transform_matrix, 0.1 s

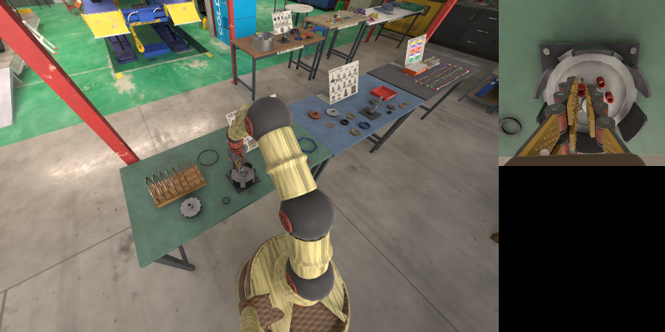R 635 77 94, 0 0 -100, 32 -95 0, 9. Base. Camera 49 174 928, 57 -16 -81, -27 -96 0
matrix: 0.948 0.317 -0.001 0.635 0.317 -0.948 -0.004 0.077 -0.003 0.004 -1.000 0.094; gripper: 0.009
base: 0.000 0.000 0.000

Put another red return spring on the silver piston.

matrix: 0.949 0.317 -0.003 0.636 0.317 -0.949 -0.004 0.077 -0.005 0.003 -1.000 0.093; gripper: 0.000
